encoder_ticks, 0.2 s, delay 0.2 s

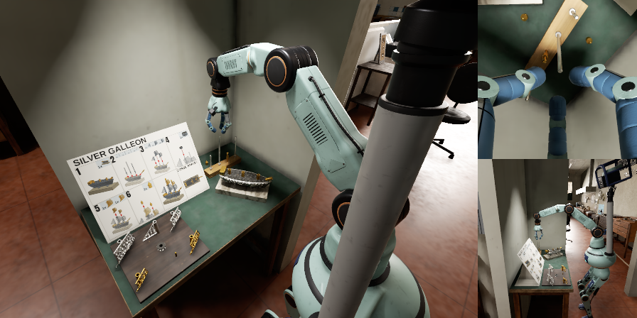R joints 7 40 63 1 71 -11, 610 -73 216, 0 0 -100, 100 7 0, 27, tips 0 -21 146, 19 11 147, -18 11 146. Torso joints 285. Base. Camera -75 465 705, 58 -56 -60, -67 -74 5
2126,2501,2761,2061,2850,1921,27,0,-21,146,19,11,147,-18,11,146,285,0,0,2048

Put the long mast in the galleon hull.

2131,2542,2734,2071,2855,1919,18,0,-17,146,14,8,147,-15,9,146,285,0,0,2048
